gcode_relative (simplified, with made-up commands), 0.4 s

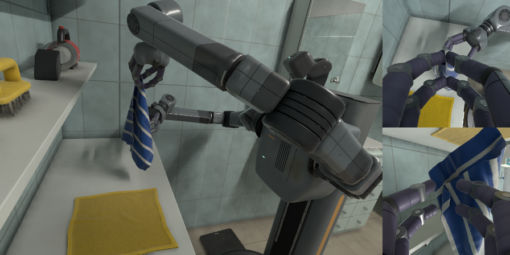R 597 -344 1076, 64 72 -25, -75 67 0, 30, tips 22 -25 176, 22 25 176, -22 24 176, -22 -25 176. L 595 -232 1306, 12 -65 -75, -99 -17 0, 0, tips 22 7 177, 22 -11 177, -22 -5 177, -22 7 177. Camera 690 588 1445, -32 -88 -35, -95 30 11

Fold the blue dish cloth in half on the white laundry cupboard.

T1 G91 G1 X11.3 Y14.5 Z-15.1 A0.2 B-0.5 C0.5 S29.9
T2 G91 G1 X0.0 Y0.0 Z0.0 A0.0 B0.0 C0.0 S0.4
